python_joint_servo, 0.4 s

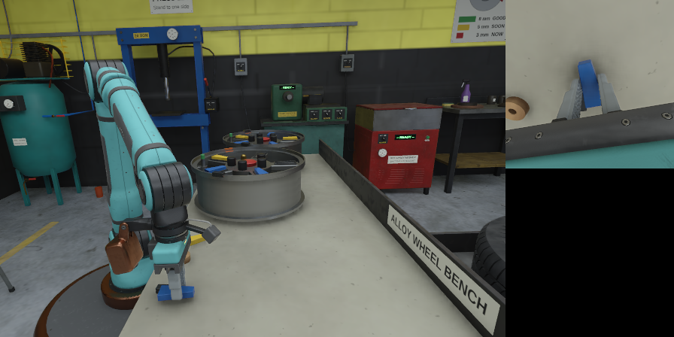R joints 117 2 114 0 64 122, -199 -521 28, 0 0 -100, -86 -52 0, 24. Base. Camera -564 -931 435, 82 50 -28, 51 -86 -3
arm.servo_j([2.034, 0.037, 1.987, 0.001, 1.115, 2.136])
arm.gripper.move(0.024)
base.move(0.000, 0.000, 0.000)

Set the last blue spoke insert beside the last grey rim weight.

arm.servo_j([2.034, 0.044, 1.998, 0.001, 1.099, 2.136])
arm.gripper.move(0.039)
